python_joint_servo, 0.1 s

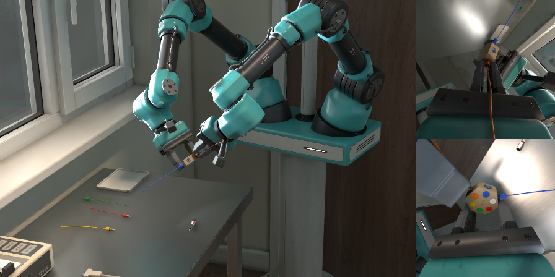R joints -13 53 80 27 47 -67, 686 -10 898, -2 64 -77, 87 -37 -33, 44. L joints -9 49 81 38 52 -166, 685 37 941, 1 -76 -65, 49 -56 67, 10. Camera 2128 1088 1611, -77 -55 -34, -57 82 -2
right.servo_j([-0.221, 0.919, 1.403, 0.477, 0.822, -1.166])
right.gripper.move(0.044)
left.servo_j([-0.154, 0.850, 1.409, 0.663, 0.904, -2.900])
left.gripper.move(0.010)

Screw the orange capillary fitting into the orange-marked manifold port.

right.servo_j([-0.221, 0.920, 1.403, 0.474, 0.822, -1.164])
right.gripper.move(0.034)
left.servo_j([-0.155, 0.849, 1.410, 0.663, 0.901, -2.909])
left.gripper.move(0.023)
